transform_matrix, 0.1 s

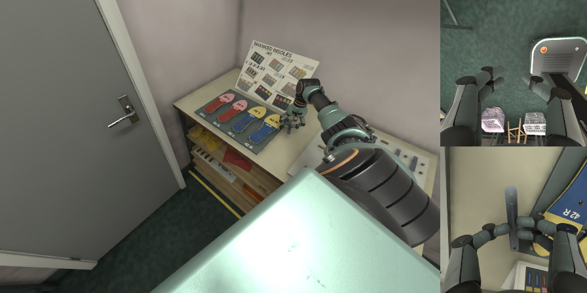R 399 -707 882, 0 0 -100, 83 56 0, 10, tips 0 -14 129, 12 13 130, -12 13 130. L 207 289 774, -3 13 -99, -11 -99 -12, 30, tips 0 24 145, 12 -23 147, -12 -23 147. Base. Head -36 52. Camera 112 -47 1512, 50 -36 -79, -59 -81 0
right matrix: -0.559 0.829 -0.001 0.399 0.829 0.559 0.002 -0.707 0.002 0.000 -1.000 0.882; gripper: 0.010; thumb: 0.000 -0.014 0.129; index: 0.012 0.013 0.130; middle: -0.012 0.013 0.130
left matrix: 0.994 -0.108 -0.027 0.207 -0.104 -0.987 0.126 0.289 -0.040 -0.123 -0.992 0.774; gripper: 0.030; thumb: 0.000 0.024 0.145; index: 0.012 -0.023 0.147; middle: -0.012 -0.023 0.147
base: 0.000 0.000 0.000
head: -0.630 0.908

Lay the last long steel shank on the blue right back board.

right matrix: -0.527 0.850 -0.002 0.406 0.850 0.527 0.003 -0.694 0.003 0.000 -1.000 0.883; gripper: 0.000; thumb: 0.000 -0.012 0.128; index: 0.012 0.011 0.129; middle: -0.012 0.011 0.129
left matrix: 0.994 -0.108 -0.027 0.207 -0.104 -0.987 0.126 0.289 -0.040 -0.122 -0.992 0.774; index: 0.012 -0.023 0.146; middle: -0.012 -0.023 0.146
